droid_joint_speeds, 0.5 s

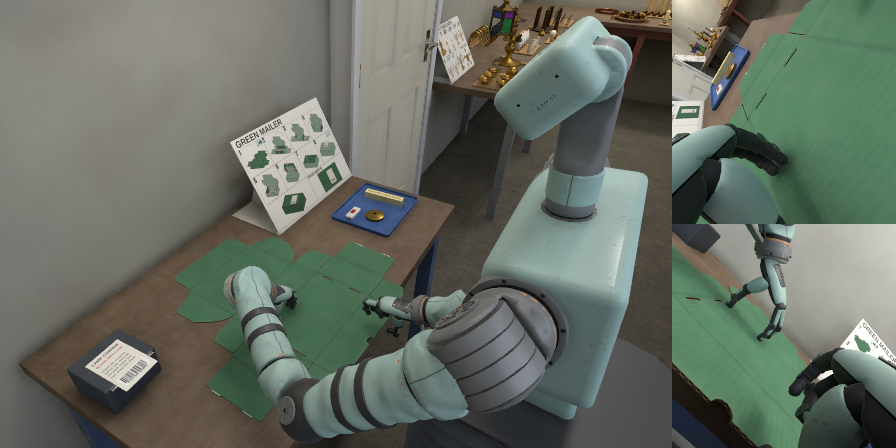R joints -5 13 -57 122 -30 -82 81, 321 -34 26, 42 0 -91, 91 0 42, 31, tips 13 9 91, 13 69 91, 5 37 63. L joints 45 21 -30 73 88 -83 -40, 528 61 14, 14 -1 -99, 0 100 -1, 71, tips 13 3 104, 18 -81 105, 3 -81 105. Torso joints 255. Base. Camera 20 599 804, 44 -68 -58, -84 -55 0

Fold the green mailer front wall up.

[0.10, -0.02, 0.09, -0.26, -0.02, 0.16, 0.09, 0.62, 0.000, 0.000, 0.000, 0.000, 0.000, 0.000, 0.000, 0.000, 0.000, 0.00, 0.00, 0.00, 0.00, 0.00, 0.00, 0.00, 0.14, 0.000, 0.000, 0.000, 0.000, 0.000, 0.000, 0.000, 0.000, 0.000, 0.000, 0.000, 0.000, 0.000]
